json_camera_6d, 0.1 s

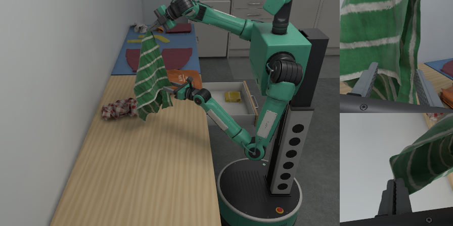R -96 -411 1461, -78 40 49, 55 80 22, 2. L -5 -145 1615, -81 -31 50, 59 -47 66, 57. Base. Camera 1896, -3 -82 -57
{"right": {"position": [-0.096, -0.411, 1.461], "rotation": [0.306, -0.438, 0.845, 0.552, 0.805, 0.217], "gripper": 0.002}, "left": {"position": [-0.005, -0.145, 1.615], "rotation": [-0.029, -0.826, -0.563, 0.588, -0.469, 0.659], "gripper": 0.057}, "base": [0.000, 0.000, 0.000]}

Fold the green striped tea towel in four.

{"right": {"position": [-0.096, -0.411, 1.461], "rotation": [0.305, -0.440, 0.845, 0.552, 0.804, 0.219], "gripper": 0.001}, "left": {"position": [-0.005, -0.145, 1.615], "rotation": [-0.029, -0.826, -0.563, 0.588, -0.469, 0.659], "gripper": 0.045}, "base": [0.000, 0.000, 0.000]}
